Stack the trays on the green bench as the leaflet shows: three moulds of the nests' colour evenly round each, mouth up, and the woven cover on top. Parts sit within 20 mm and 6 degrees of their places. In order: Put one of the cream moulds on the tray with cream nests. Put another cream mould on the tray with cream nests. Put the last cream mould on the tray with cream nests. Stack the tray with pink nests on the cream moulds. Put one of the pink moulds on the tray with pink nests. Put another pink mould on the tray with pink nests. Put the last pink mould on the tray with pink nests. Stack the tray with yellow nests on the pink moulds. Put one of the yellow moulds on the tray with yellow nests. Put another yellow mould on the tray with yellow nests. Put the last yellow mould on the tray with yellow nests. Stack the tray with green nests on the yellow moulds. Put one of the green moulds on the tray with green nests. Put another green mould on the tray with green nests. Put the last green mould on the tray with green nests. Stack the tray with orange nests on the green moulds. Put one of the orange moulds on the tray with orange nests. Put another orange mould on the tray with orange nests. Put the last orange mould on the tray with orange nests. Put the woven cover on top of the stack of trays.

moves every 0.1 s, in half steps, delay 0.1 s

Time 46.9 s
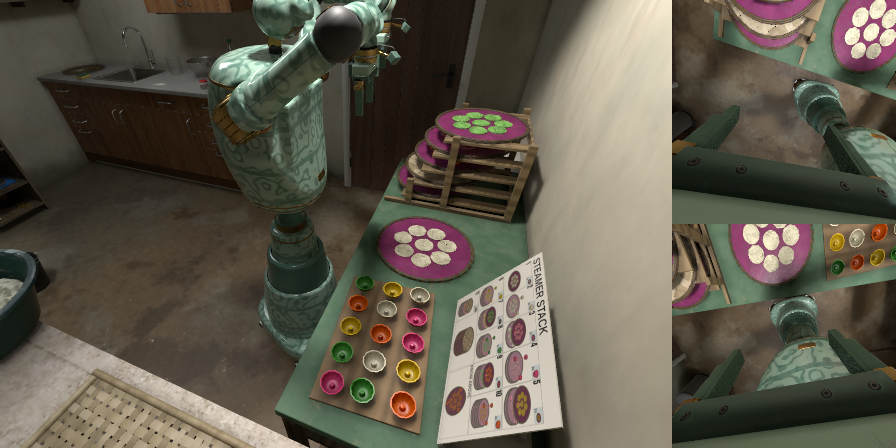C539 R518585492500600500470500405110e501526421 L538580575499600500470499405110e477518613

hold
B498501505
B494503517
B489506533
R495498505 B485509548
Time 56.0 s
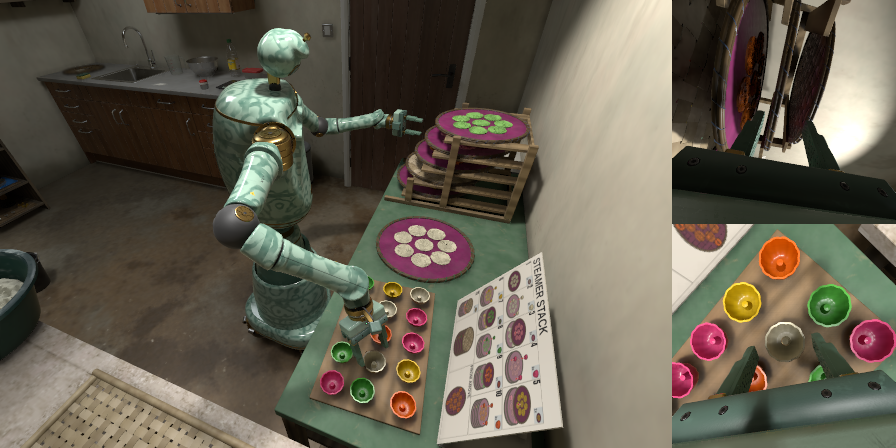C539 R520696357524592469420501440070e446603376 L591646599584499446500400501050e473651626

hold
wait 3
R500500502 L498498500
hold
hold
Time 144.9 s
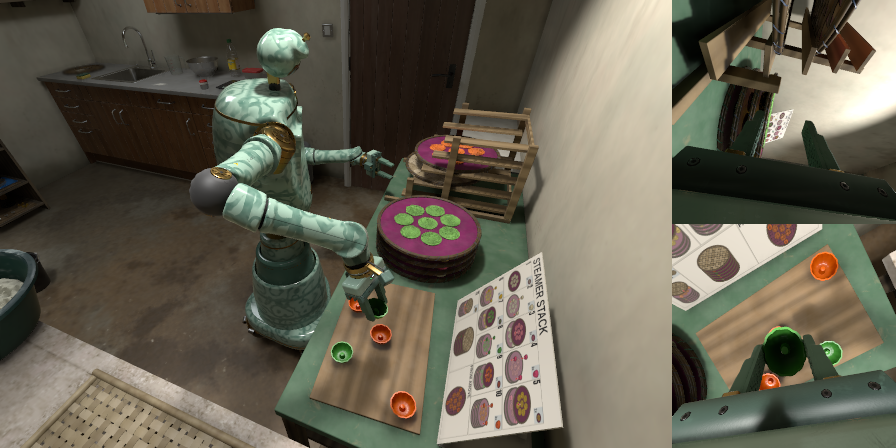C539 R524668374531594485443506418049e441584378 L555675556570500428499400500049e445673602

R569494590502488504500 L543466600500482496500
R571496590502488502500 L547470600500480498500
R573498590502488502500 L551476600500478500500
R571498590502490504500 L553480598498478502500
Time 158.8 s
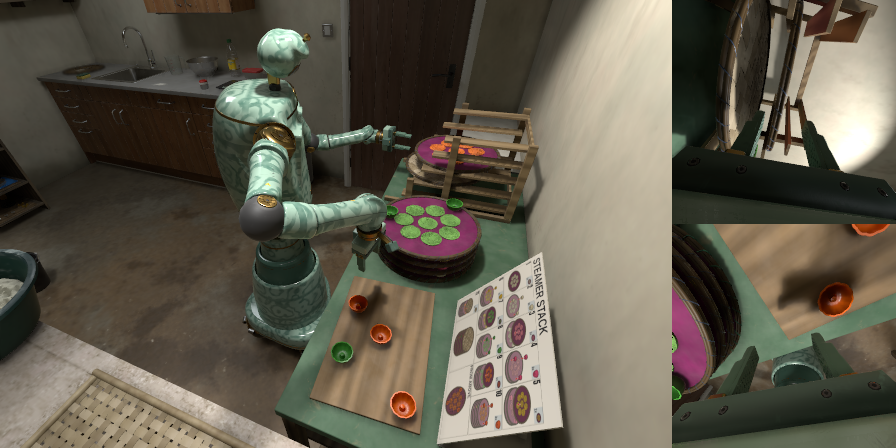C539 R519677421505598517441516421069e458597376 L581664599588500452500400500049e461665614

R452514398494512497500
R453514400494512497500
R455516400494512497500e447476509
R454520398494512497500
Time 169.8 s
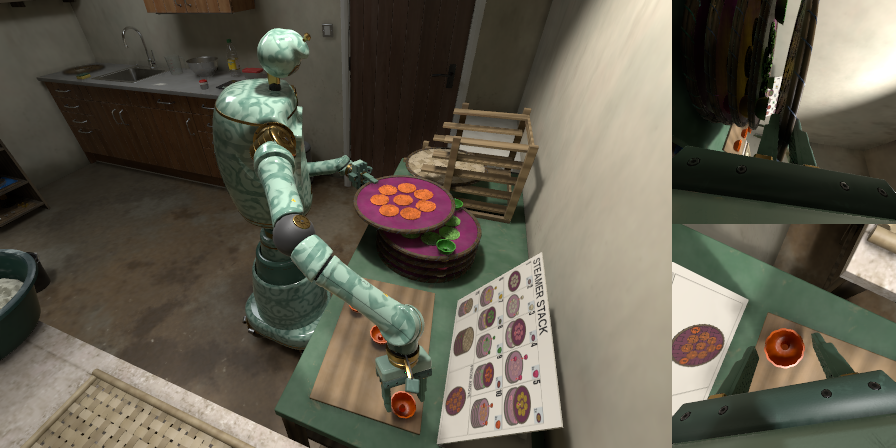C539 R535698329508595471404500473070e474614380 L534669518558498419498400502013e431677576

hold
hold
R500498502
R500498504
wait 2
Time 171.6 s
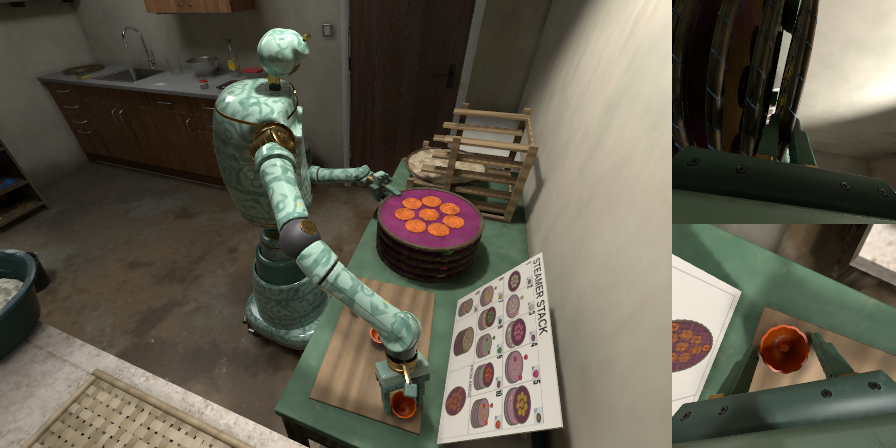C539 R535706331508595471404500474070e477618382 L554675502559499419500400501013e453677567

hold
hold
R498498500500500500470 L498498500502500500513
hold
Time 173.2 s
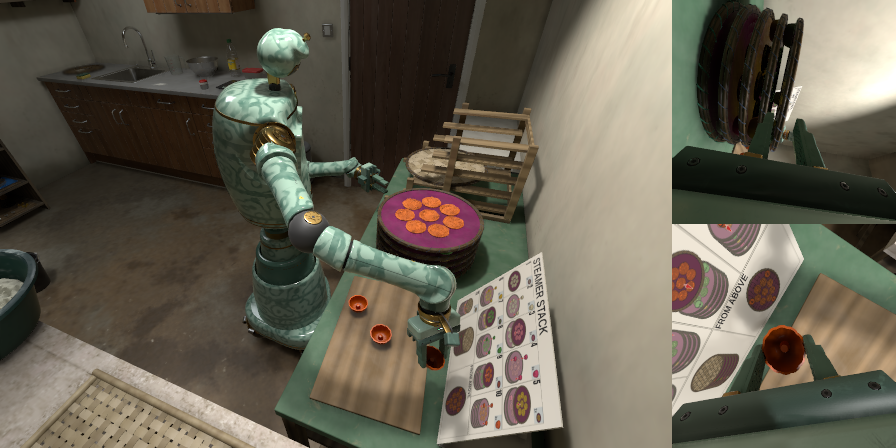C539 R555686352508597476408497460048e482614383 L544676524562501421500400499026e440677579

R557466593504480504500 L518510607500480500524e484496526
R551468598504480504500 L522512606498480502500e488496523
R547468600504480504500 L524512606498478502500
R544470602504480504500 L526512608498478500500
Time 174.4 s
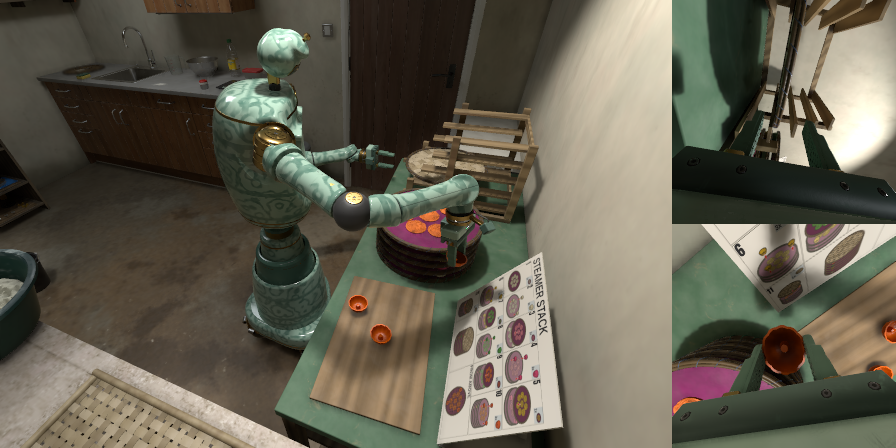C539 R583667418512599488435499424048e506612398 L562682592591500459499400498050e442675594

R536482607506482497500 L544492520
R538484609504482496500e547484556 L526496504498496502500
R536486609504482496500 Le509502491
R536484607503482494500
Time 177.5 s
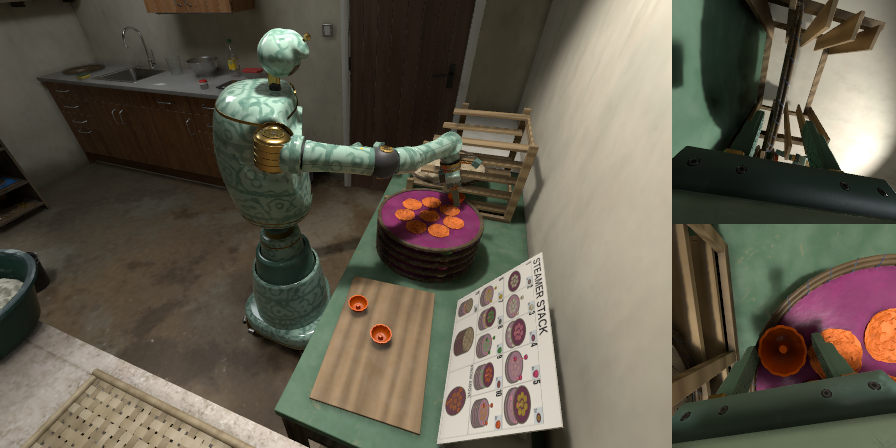C539 R605672497530595493478500402069e530612457 L570681596594500465500400500050e450675594

R498496500
R498478500
R500456496
R496452478502502500500
R490458457502504500500
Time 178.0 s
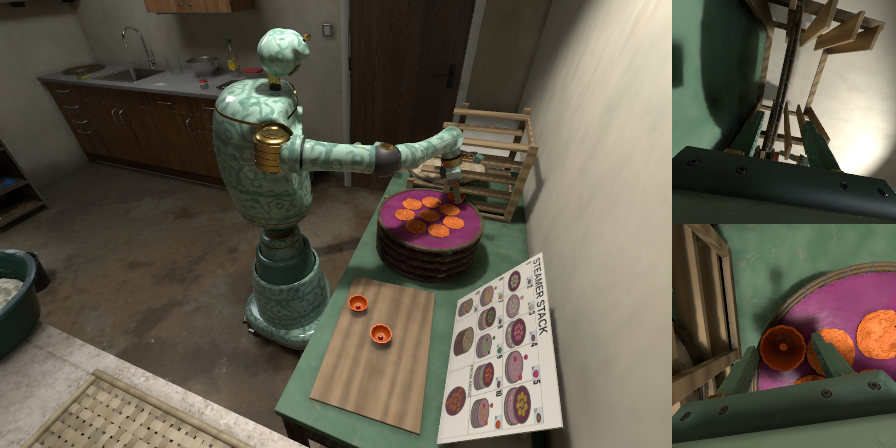C539 R605666496530595493478500402069e531609455 L570681596594500465500400500050e450675594

R487468427504504500500
R487474407504504500500
R482490397506504501500
R479504398506502503500
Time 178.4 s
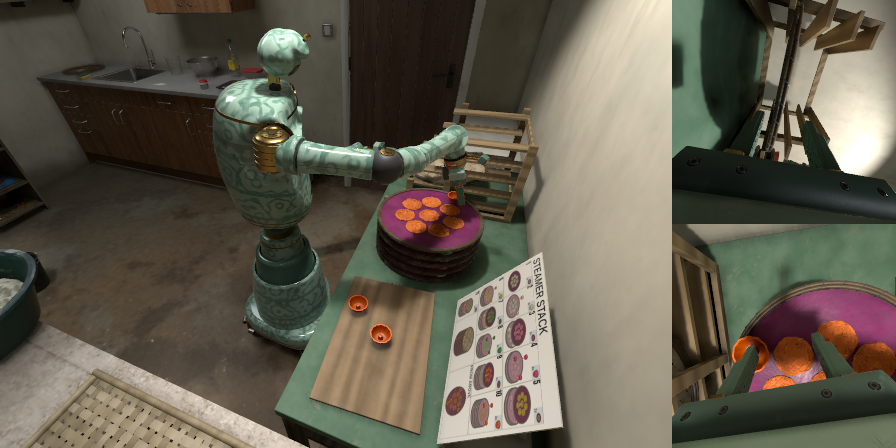C539 R603660480531595495475503403069e529605439 L570681596594500465500400500050e450675594

R467516401504500504500
R455520406504498504500
R444520411
R434518416502500502500
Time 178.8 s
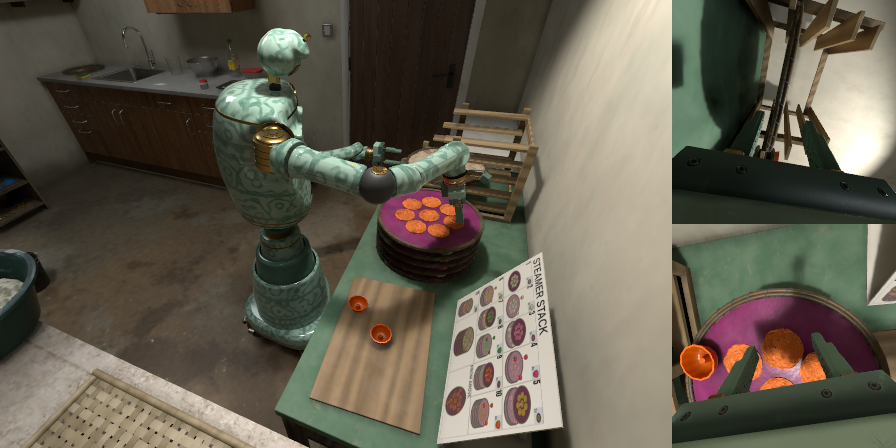C539 R595663459529596499476506403069e522607418 L570681596594500465500400500050e450675594

R428516420502500500500
R427514422504500498500
R425512425504502498500
R423510425502502496500
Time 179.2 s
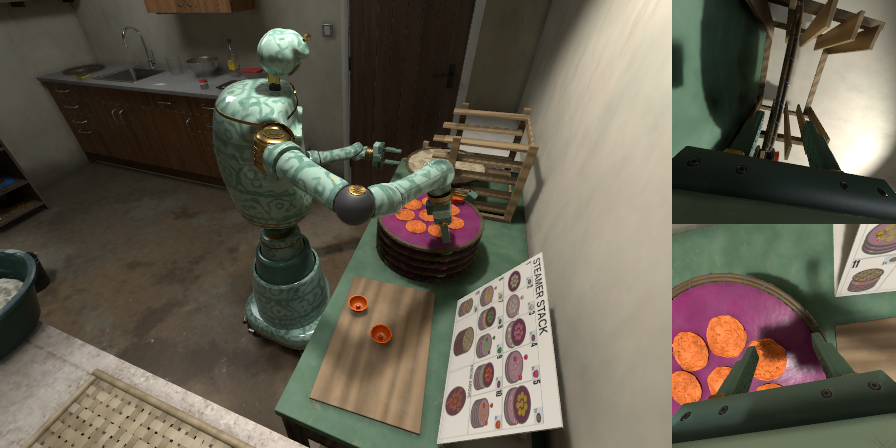C539 R580667441530595501476509403069e507608399 L570681596594500465500400500050e450675594

R423510427502502496500
R423510427502502496500
R423510427502502496500
R423512429
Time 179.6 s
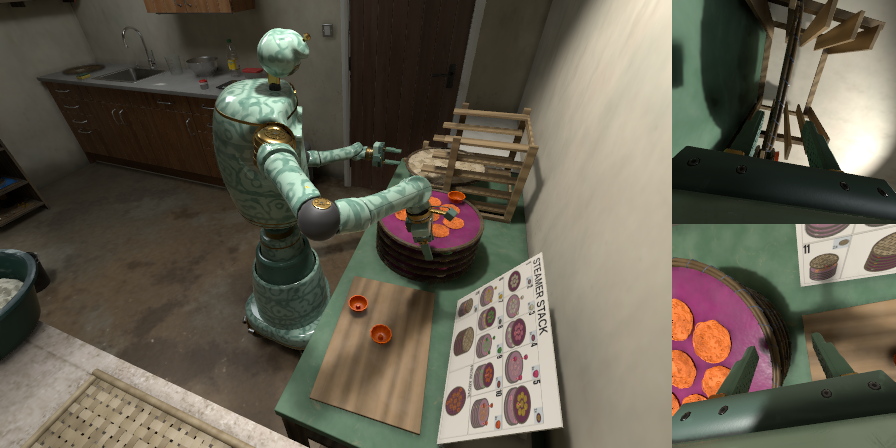C539 R564669425534594501475511404069e488607385 L570681596594500465500400500050e450675594

R423512429500502498500
R423512427500502496500
R423514427500502496500
R425518425500502496500
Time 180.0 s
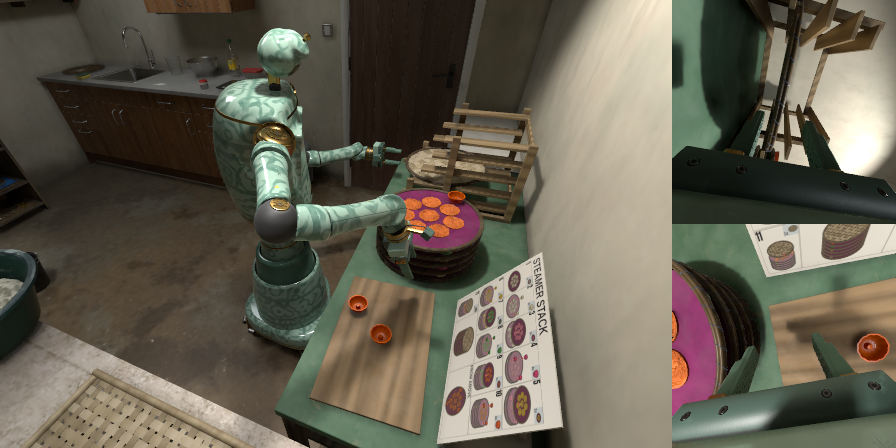C539 R548672409537593501474512404069e467602377 L570681596594500465500400500050e450675594

R429524424498502496500
R433530422496502498500
R441538421494502501500e448484503 L500500500
R451550422492502501500
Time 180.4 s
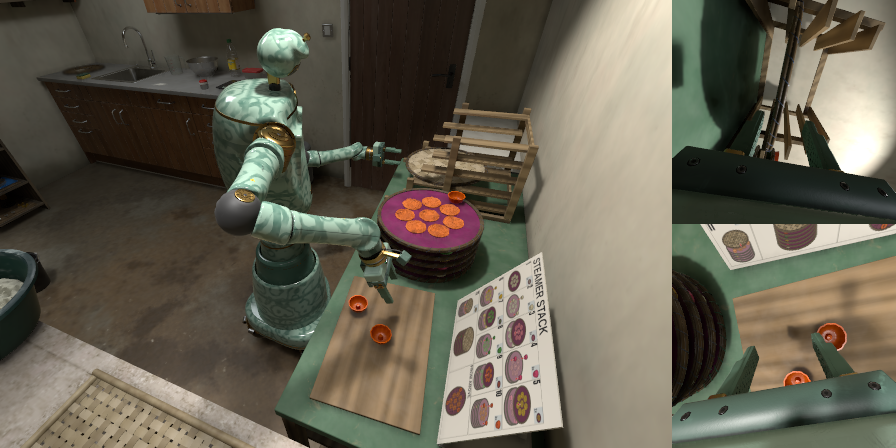C539 R533678393539592498473510404069e450595376 L570681596594500465500400500050e450675594

R468564431490502503500
R482574439489500507500
R494568460489500507500
R500552482
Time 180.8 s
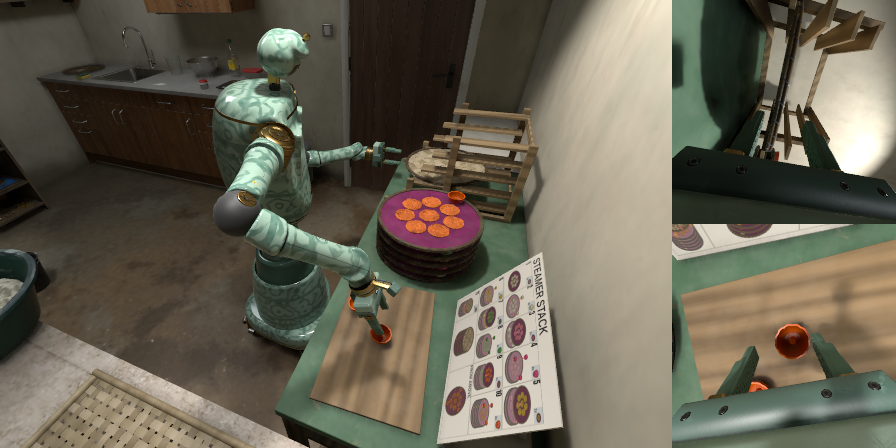C539 R527692378536593492472502404069e449595376 L570681596594500465500400500050e450675594

R502528496496500500500
hold
hold
hold
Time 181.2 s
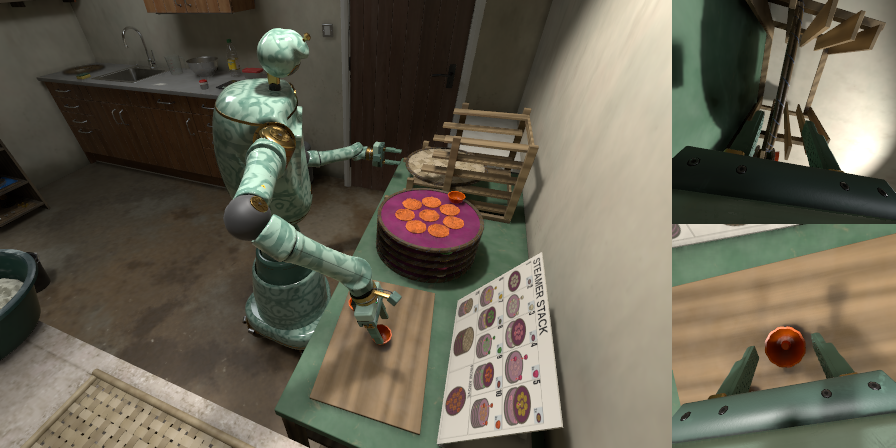C539 R528697377536593490472500404069e453598376 L570681596594500465500400500050e450675594

R500514498
R500530498
R502536500
R502532500
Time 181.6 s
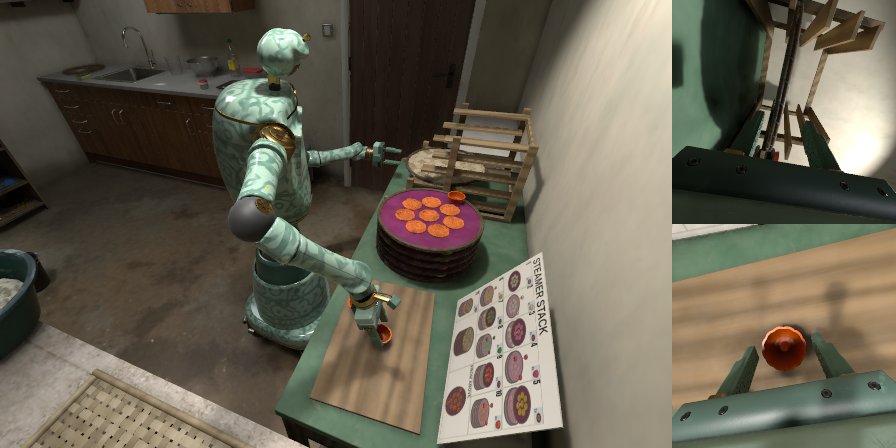C539 R528702377536593489472500404069e455599376 L570681596594500465500400500050e450675594

R498522500
R498512500
hold
hold
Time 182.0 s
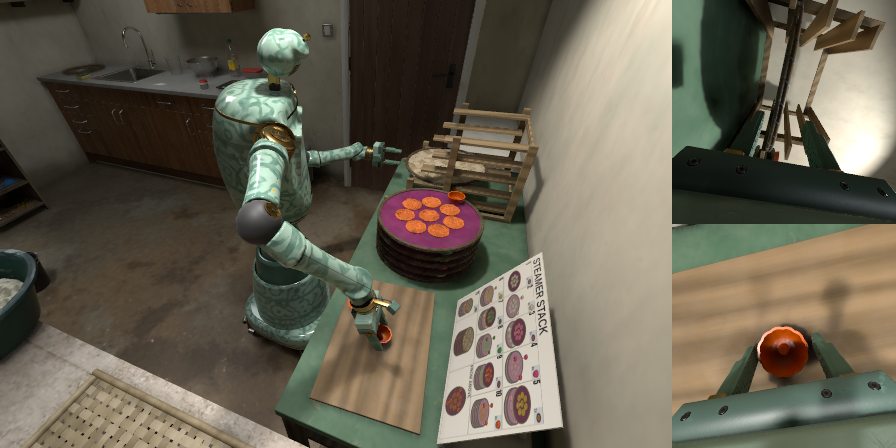C539 R528706377536593490472500404069e458601376 L570681596594500465500400500050e450675594

hold
R500498500500500500470
hold
R500500500
hold
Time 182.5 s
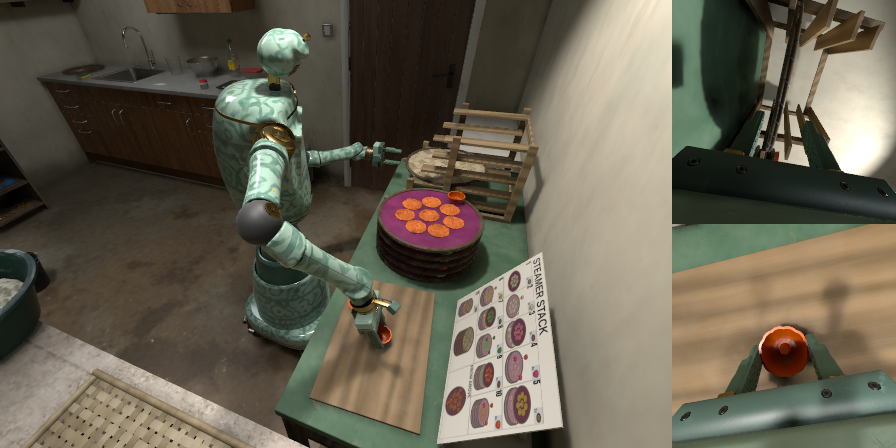C539 R528706377536593490472500404054e458601376 L570681596594500465500400500050e450675594

R498488500500500500490
R496468500500500500490
R492440503502500500490
R482418504504500498490e438464502
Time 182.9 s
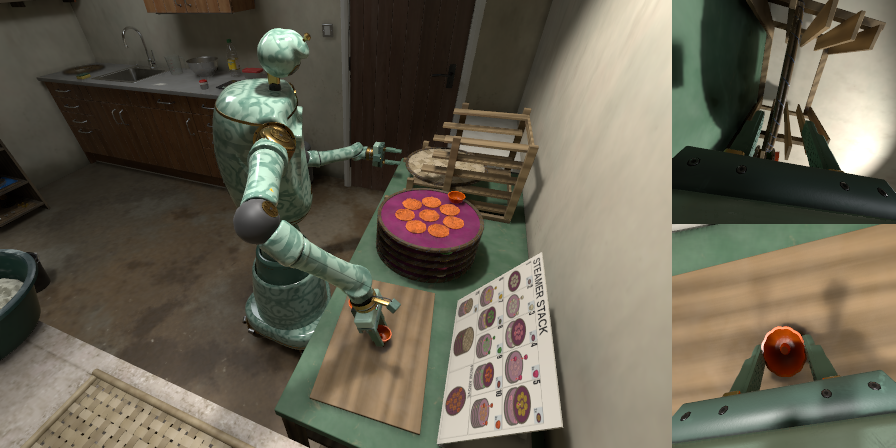C539 R527703377536593489472500404048e456600376 L570681596594500465500400500050e450675594

R475406512504500496500e422460505
R472402527504498496500e423462511
R484410548504494498500e445468511
R502424568502488500500e472480507
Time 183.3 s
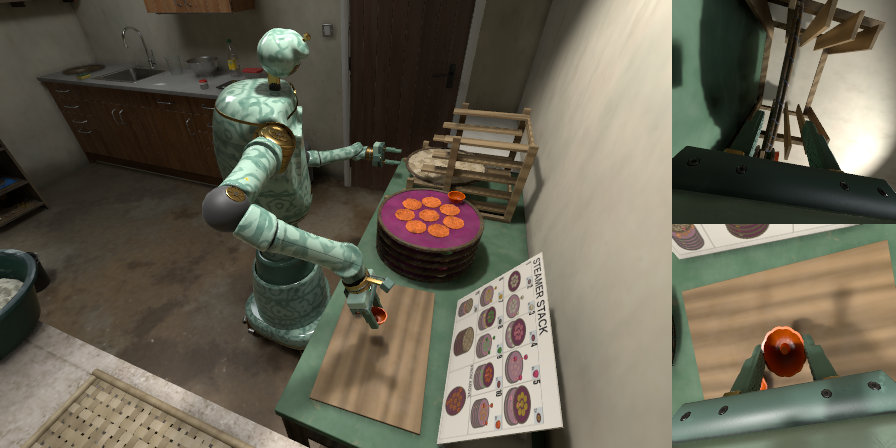C539 R523684380538592491472503404047e442592377 L570681596594500465500400500050e450675594

R520436583500486502500e502494500
R530450590499484506500e531508493
R539462595499482506500e555522491
R545470596499482506500
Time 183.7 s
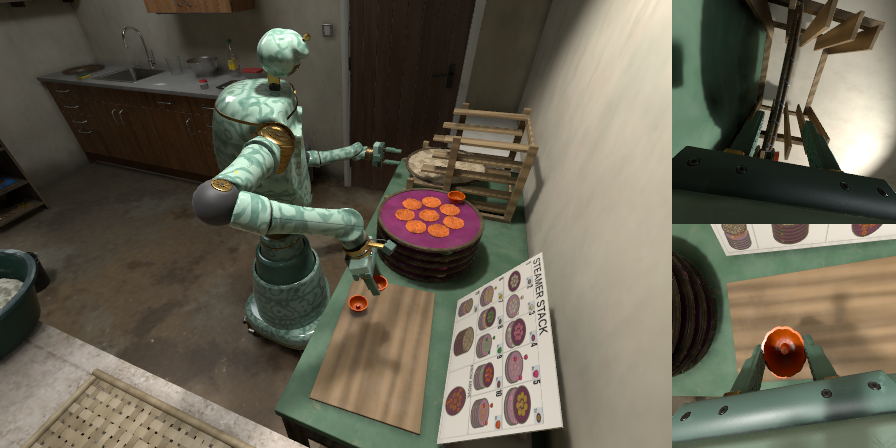C539 R526669396537593495482502402047e441590378 L570681596594500465500400500050e450675594

R545476596499484506500
R543480598499484506500
R543486600500484504500
R543490598500484504500
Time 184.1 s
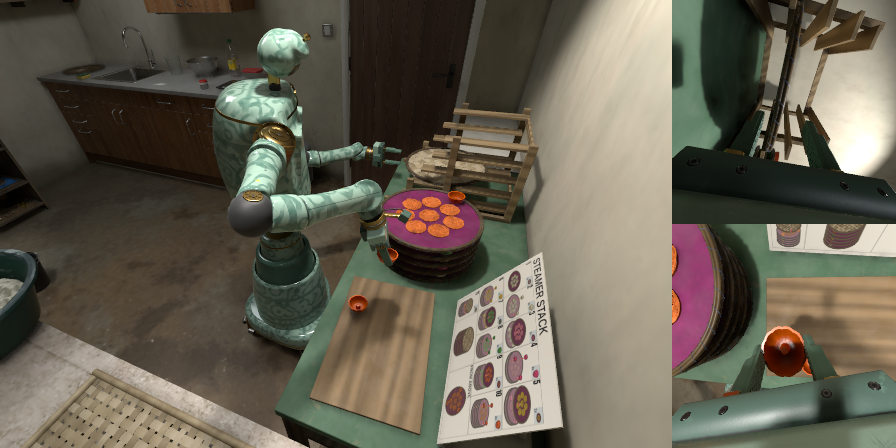C539 R535664417533594498494500400047e458597376 L570681596594500465500400500050e450675594

R543492600500486504500
R541494601498486504500
R539496601498484504500e607530544
R540498603500484504500e601524553
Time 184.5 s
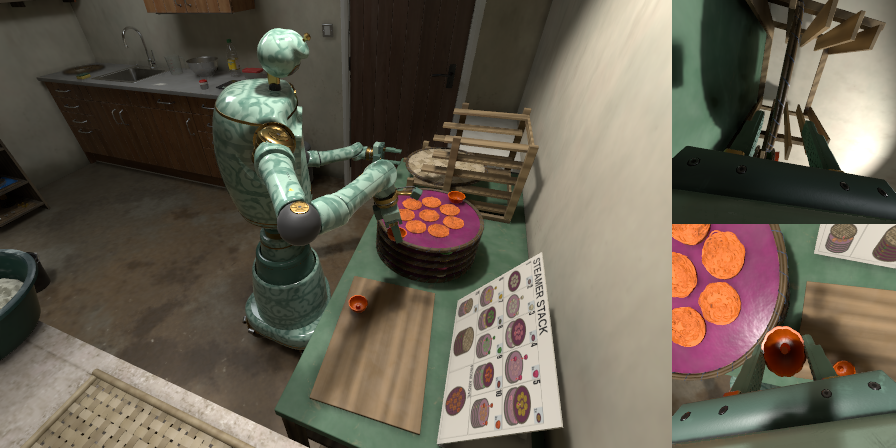C539 R544662439530595501505500400047e481607381 L570681596594500465500400500050e450675594

R536500603502482502500
R530502604502482502500
R524504604502480500500e580502567
R516504609502478498500e575490567
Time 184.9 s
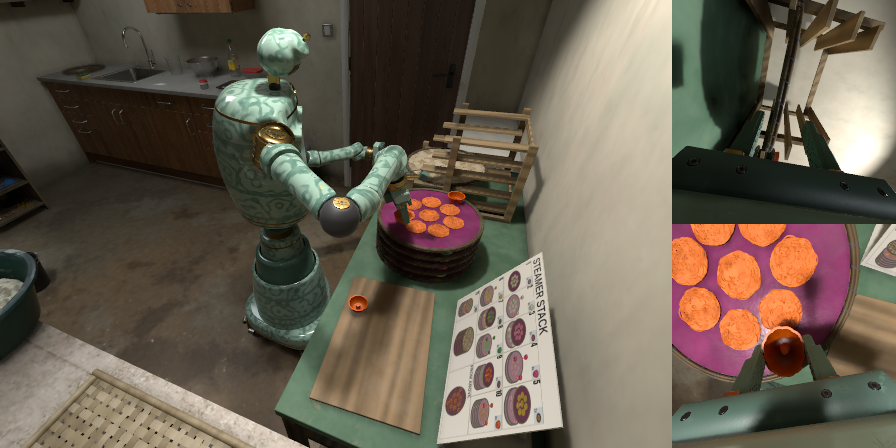C539 R551662461527596505518500402047e501612394 L570681596594500465500400500050e450675594

R497508603503474494500e555492557
R472512591505472489500e534502541
R458516568505474488500e518502522
R457522540505480489500e505504508
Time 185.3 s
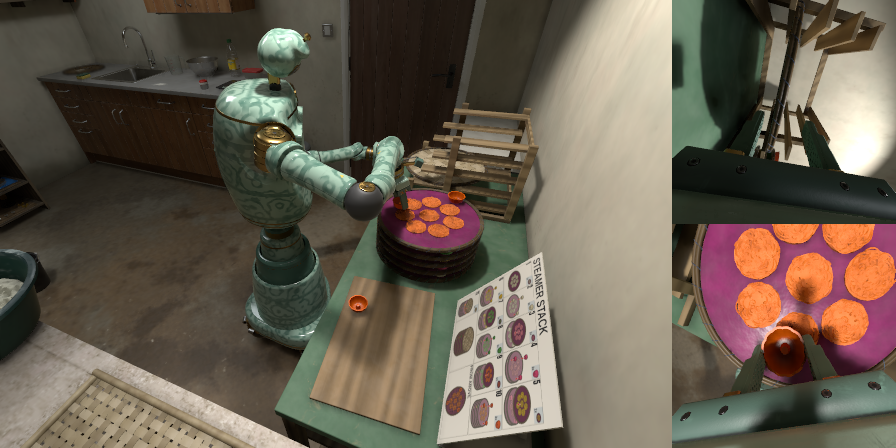C539 R551664483529595511535500407047e514611406 L570681596594500465500400500050e450675594

R469520517503488494500
R484512503
hold
hold
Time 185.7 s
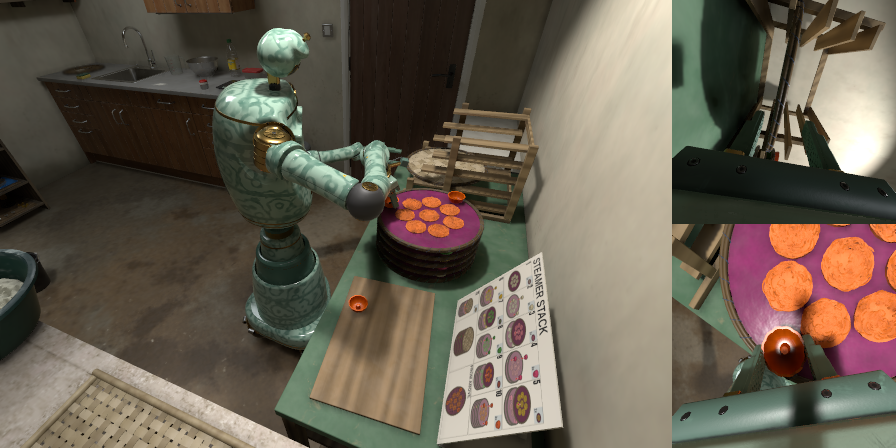C539 R545668488533593516544500410047e514612407 L570681596594500465500400500050e450675594

hold
R500510500
R500520502
R500520502
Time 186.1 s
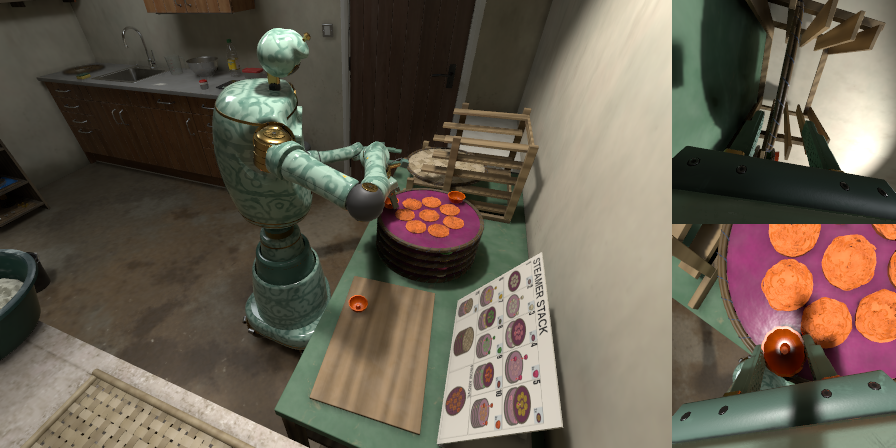C539 R545669488533593516544500410047e514612407 L570681596594500465500400500050e450675594

R500512500500500500522
R500506500
hold
hold
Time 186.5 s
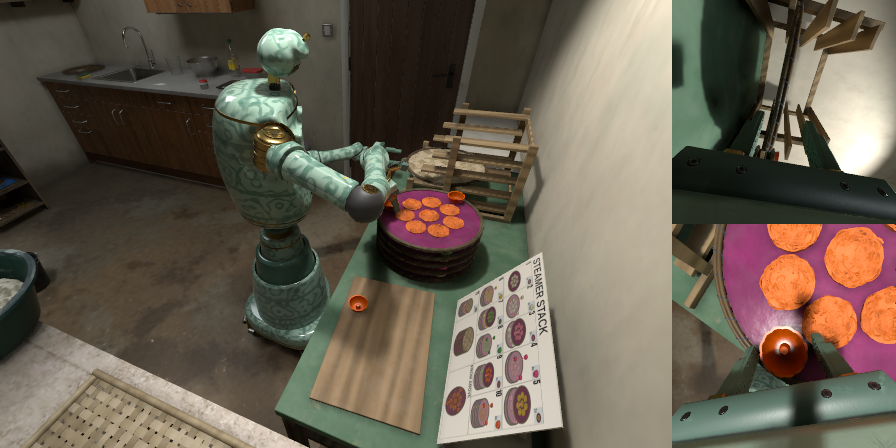C539 R545672489533593516544500410069e514614408 L570681596594500465500400500050e450675594

R500496500
R500476500
R500456496
R502448474503506506500
R503454447503512514500
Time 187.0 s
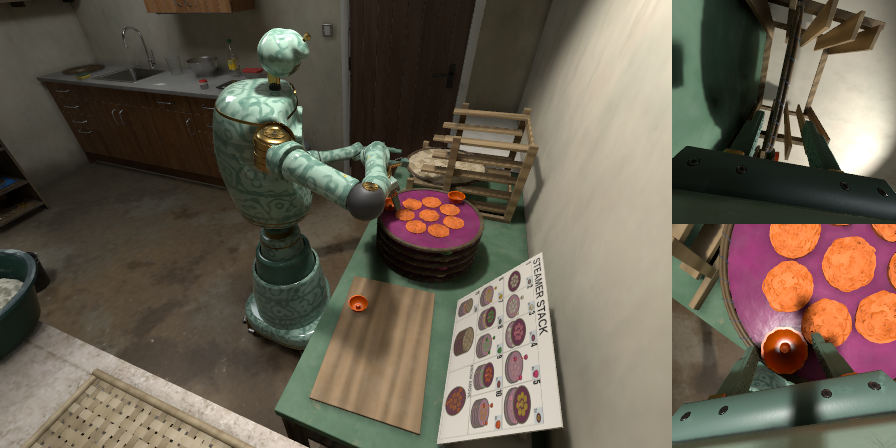C539 R545667488533593516544500410069e514611407 L570681596594500465500400500050e450675594

R498478418502518518500
R491502400500522518500
R478522394497522514500
R470532396497520510500
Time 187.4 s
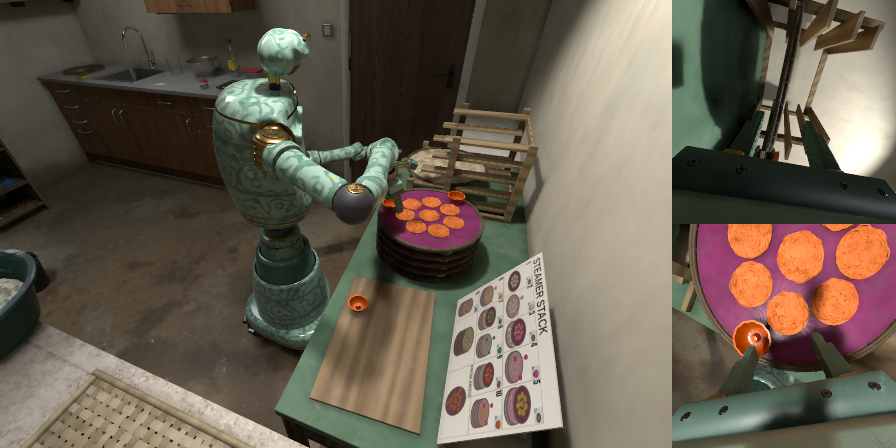C539 R545662472524596514533506406069e505607396 L570681596594500465500400500050e450675594

R463538399498518504500
R457538402498516500500
R453536404498514498500
R453536406500512498500
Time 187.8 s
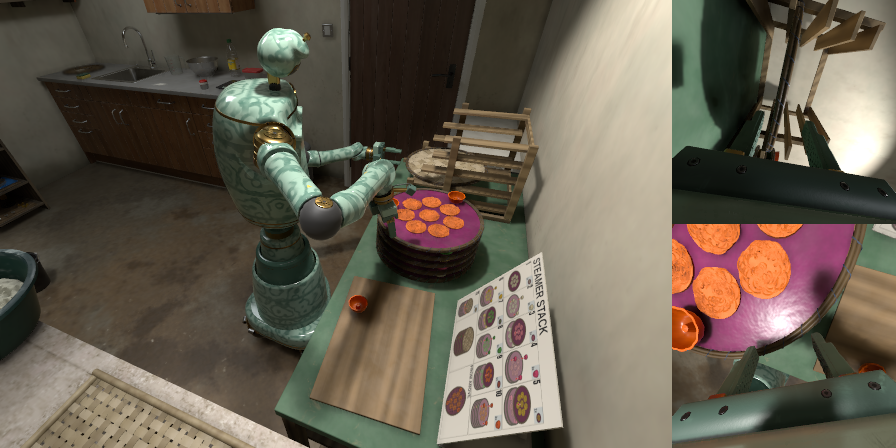C539 R537670450522597510519506402069e486606384 L570681596594500465500400500050e450675594

R451536406502512496500
R449534406501512494500
R447534408499510494500
R448536410499510494500
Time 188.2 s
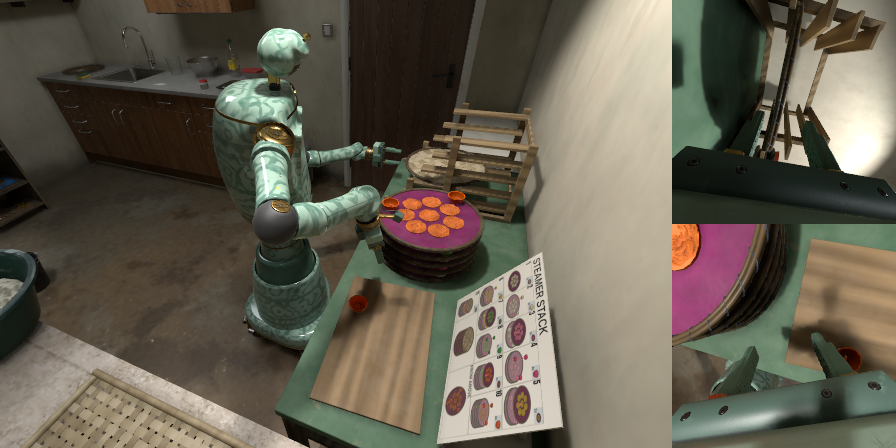C539 R527678430526596509511506401069e463601377 L570681596594500465500400500050e450675594

R448538410499510494500
R450540412500510496500e432476504
R457544428496508498500
R469548447494506501500
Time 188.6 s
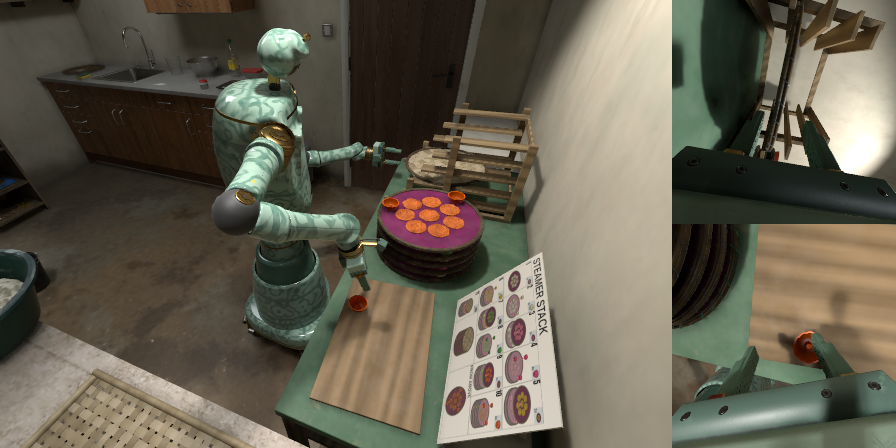C539 R516686411530595507504506400069e446594376 L570681596594500465500400500050e450675594

R486546475492504505500
R500540498492502505500
R505524506494500505500
hold
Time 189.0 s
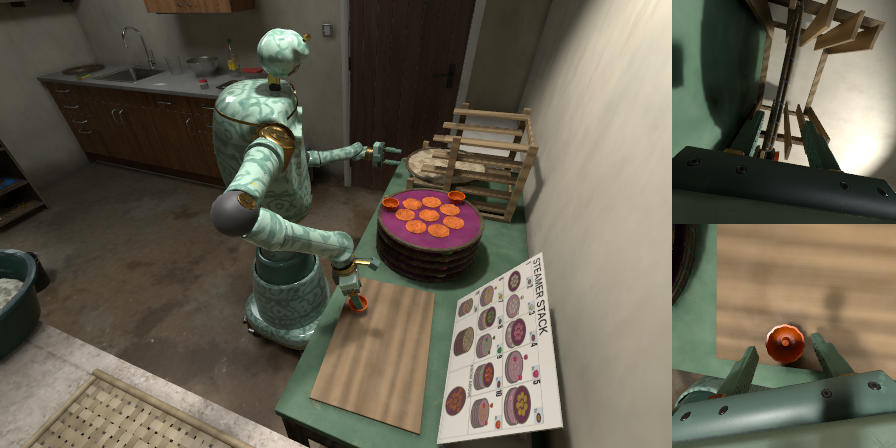C539 R513696404528596501501501400069e448596376 L570681596594500465500400500050e450675594

hold
hold
R498508500 L518500494
R498520500 L535502487
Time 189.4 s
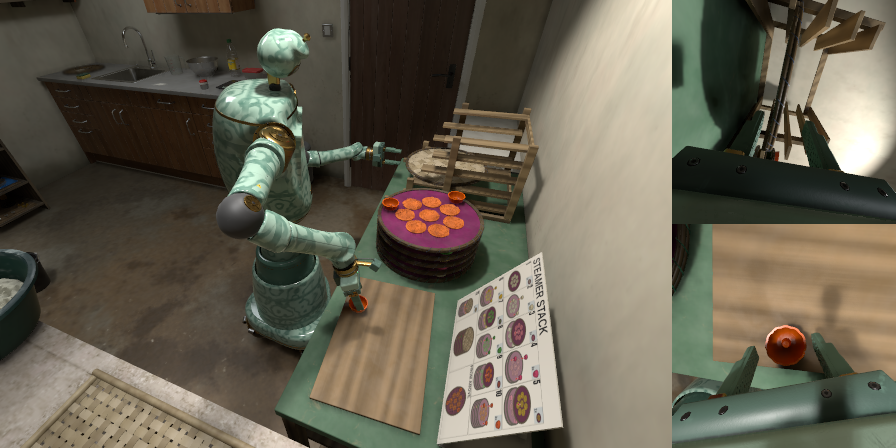C539 R513697404527596500501500400069e450597376 L570681596594500465500400500050e450675594

R500526498 L545504482
R500526498 L547504482
R498524500 L545502484
R498518500 L537500487
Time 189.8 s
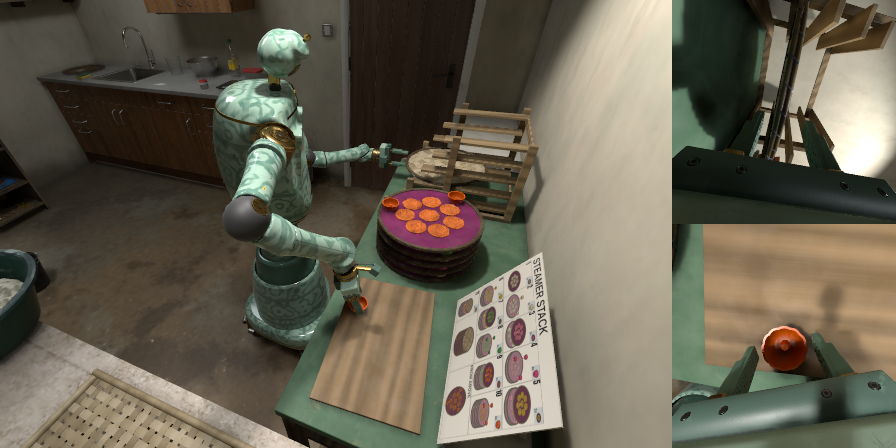C539 R513703404527596500501500400069e453599376 L579682593594500465500400500050e459674592

R498514500 L523500492
R498510500 L510500495
L502500498
hold
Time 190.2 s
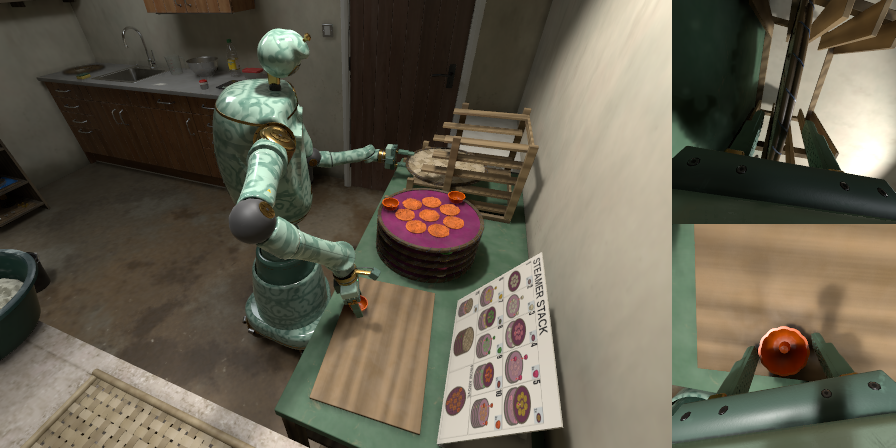C539 R513706404527596500501500400069e455600376 L584682591594500465500400500050e464673591

hold
R500500500500500500470 L500500500502500498460
L500500500502500498460
L500500500500500500464
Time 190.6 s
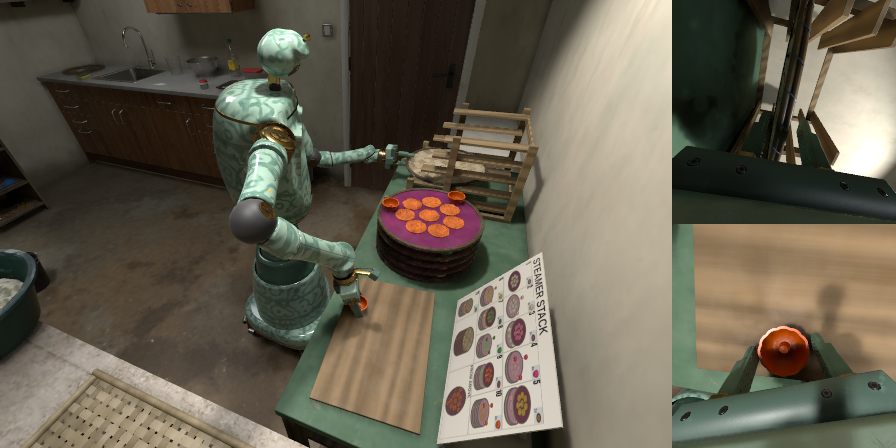C539 R513706404527596500501500400055e455600376 L584682591594500465499400499021e464673590

hold
R500496496500502498490 L498494500
R495480488500502498490 L494486503498500496500
R488458477500504498490 L488476503497500494500
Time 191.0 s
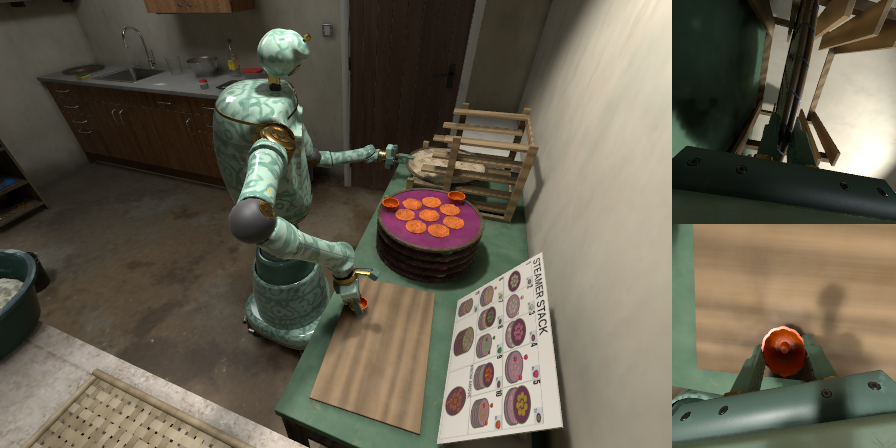C539 R513706404528596500500500400047e455600376 L584682591594501465500400500013e464673591

R482434461500510496500e430460504 L481476508
R483418451501512494500e419454512 L473480511499500494500
R500408456501516494500e431458514 L467486513
R519408466500518496500e455470512 L459494516
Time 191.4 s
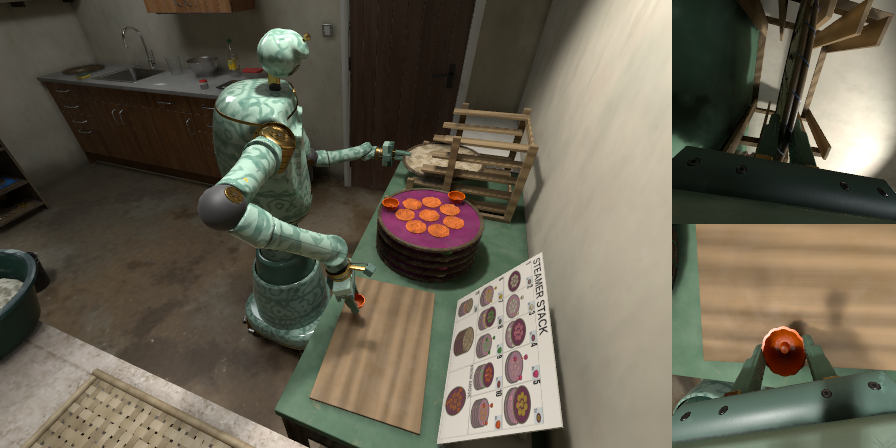C539 R510691395531595498493501400047e442592377 L580678592594498465498400500013e460674592

R548420494498516500500e496492500 L446498523498500498500
R572434521498514502500e539514490 L432500530
R588450542498512502500e571530485 L419500538
R591464552498510502500 L411500542
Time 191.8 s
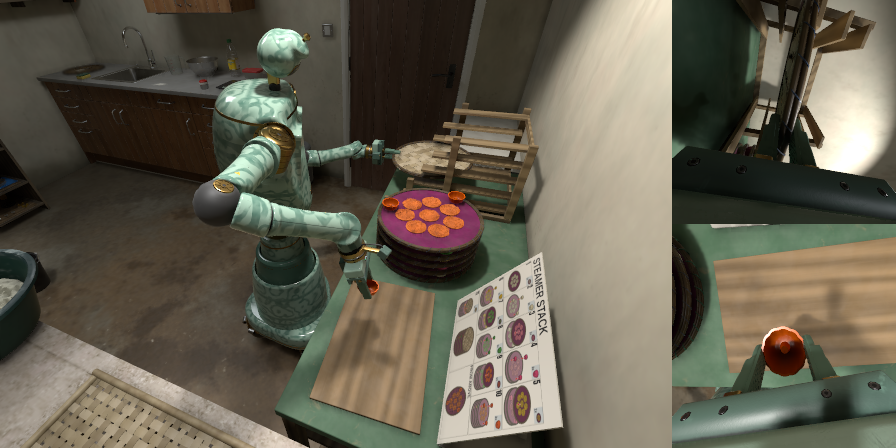C539 R521674395530595494481500402047e440590378 L567678598594498465498400501013e450675594

R592472558498508504500 L406500543500502498500
R590478560498508504500 L401498541
R590482564498508504500 L401496539500504498500
R590484564498506502500 L401494535500506498500
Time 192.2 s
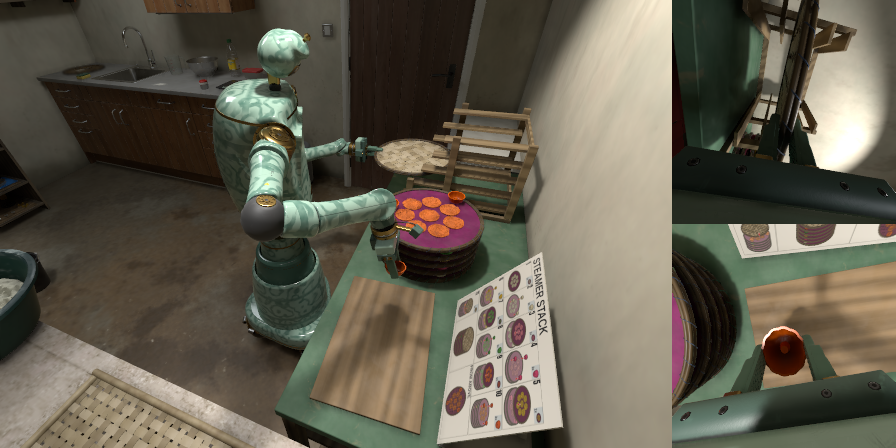C539 R541669408526596491475498403047e461599376 L546678607593498463498400501013e432674598

R590486566498504502500e612538534 L398490527500508498500
R588488566498504504500e611528544 L397484518500510498500
R588488566498506504500e607520552 L400474501498514498500
R586490564500506502500 L406466483498520498500
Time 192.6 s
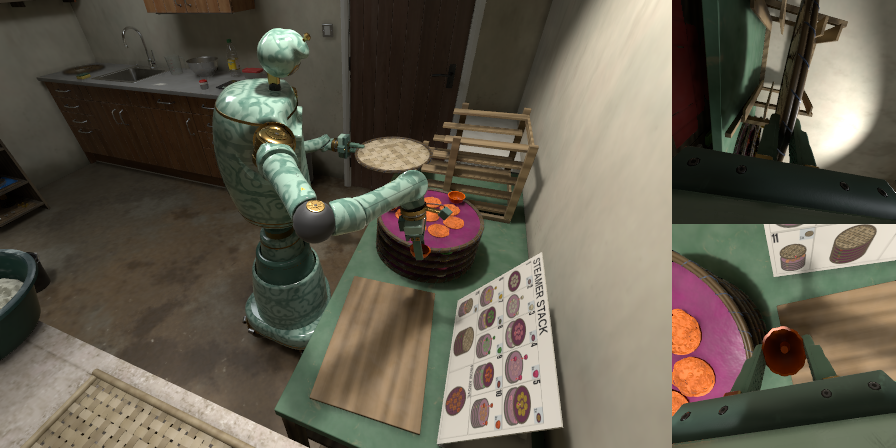C539 R560666423523597490471496404047e485607384 L524675612590498457498400500013e415668600

R576492557500504500500 L424462465500522498500
R561496547502504498500 L446462457500522496500
R547502534503502494500 L464468459498518496500
R538510525505500491500 L479478466498512498500
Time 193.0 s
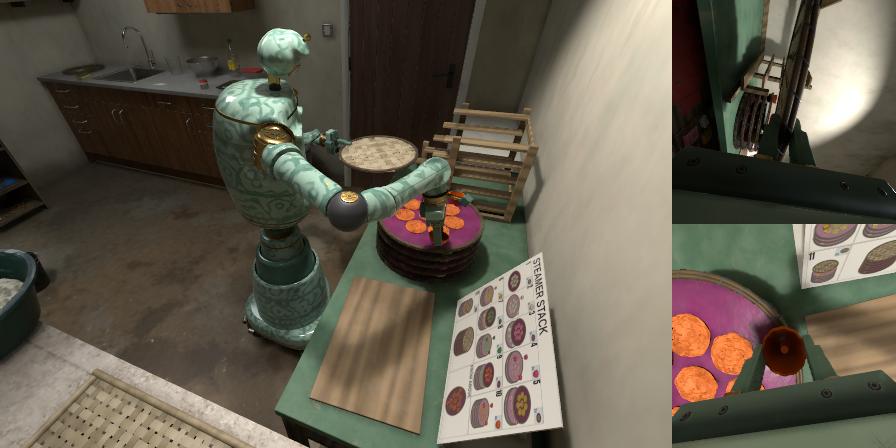C539 R575665435522597490468497405047e503610395 L510668605582498443498400501013e403661602

R534516523503500494500 L490488481
R534518523501500494500 L495494494
R523512514
hold
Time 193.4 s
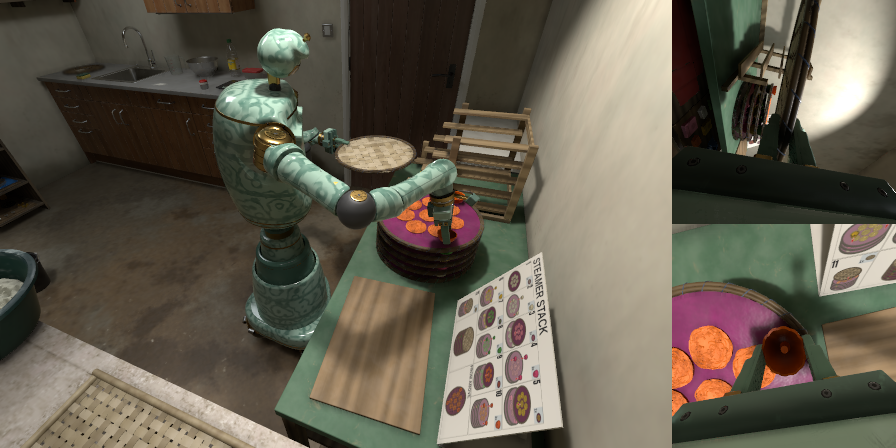C539 R583668440526596491468500405047e509612401 L508666601580498440498400501013e400659603

hold
hold
R500510502
R500520502 L500498500498500496500
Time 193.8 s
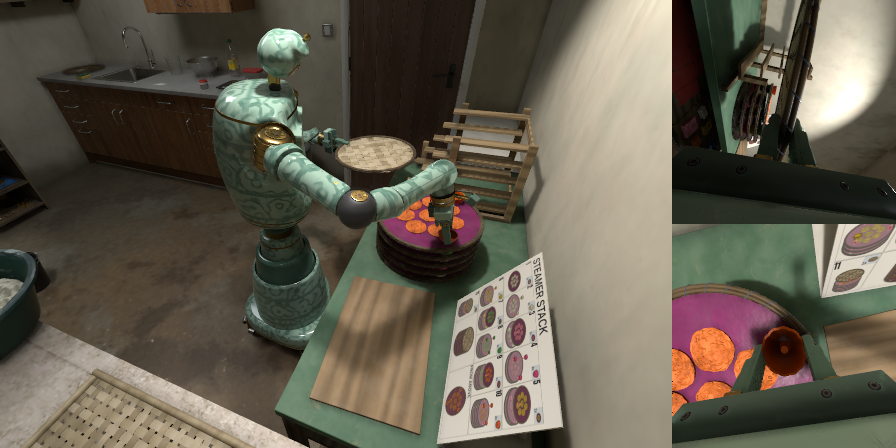C539 R583668440526596492468500405047e509613401 L508666601580498440498400501013e400659603

R500520500
R500512500500500500523
hold
hold
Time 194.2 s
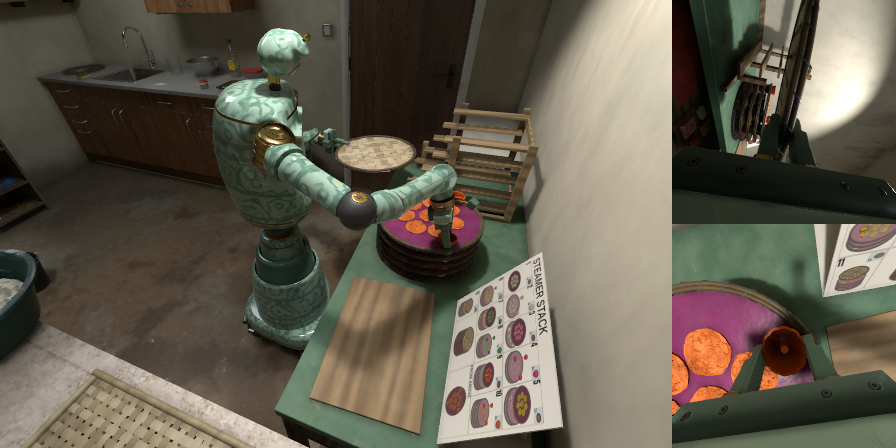C539 R583672440526596491468500405064e509614402 L508666601580497440497400502013e400659602

hold
R498496498 L500498496
R498478498 L497492486500504498500
R498458496 L492484475500510498500
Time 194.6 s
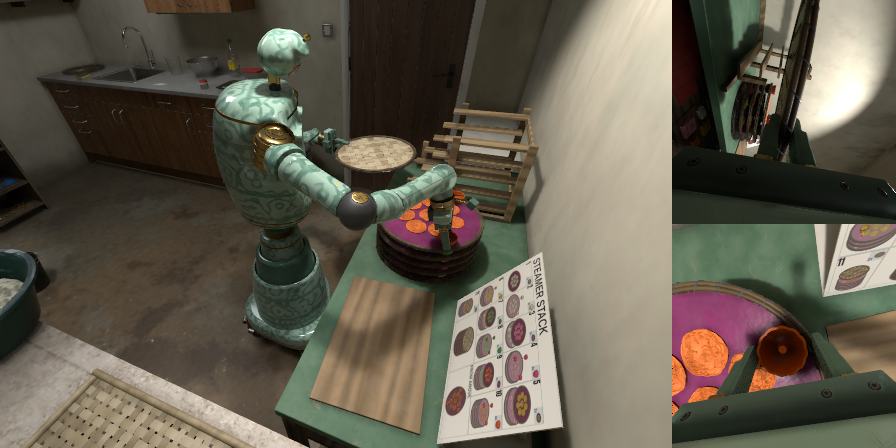C539 R583671440526596491468500405070e509614402 L508666601580497440498400502013e400659602

R482456480502506504500 L488478457498514498500
R462468459505512508500 L491474441498516498500
R446480441507516509500 L497470420498520498500
R437486431507518511500 L504470407500524498500
